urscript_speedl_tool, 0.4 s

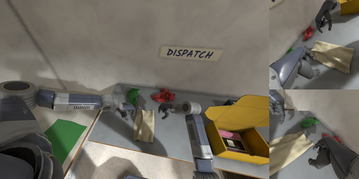R 188 590 386, -20 98 -6, -30 -1 95, 21, tips 15 21 124, 15 72 126, 6 43 74, -10 41 66, -21 39 60. L -30 581 364, 11 99 -11, -72 0 -70, 22, tips 15 -21 125, 15 -72 125, 7 -44 74, -10 -41 66, -21 -39 59. Base. Head 10 42. Camera 683, 0 67 74, 100 0 0

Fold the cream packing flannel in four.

speedl(in_tool([0.011, 0.030, 0.030, 0.01, 0.01, 0.07]), a=5) # right
rq_move(198) # right
set_thumb([0.000, 0.000, 0.000]) # right
set_index([0.000, 0.000, 0.000]) # right
set_middle([0.000, 0.000, 0.000]) # right
set_ring([0.000, 0.000, 0.000]) # right
set_little([0.000, 0.000, 0.000]) # right
speedl(in_tool([-0.010, -0.057, 0.029, 0.03, 0.00, -0.18]), a=5) # left
rq_move(198) # left
set_thumb([0.000, 0.000, 0.000]) # left
set_index([0.000, 0.000, 0.000]) # left
set_middle([0.000, 0.000, 0.000]) # left
set_ring([0.000, 0.000, 0.000]) # left
set_little([0.000, 0.000, 0.000]) # left
set_base([0.000, 0.000, 0.000])
set_head([0.00, 0.00])
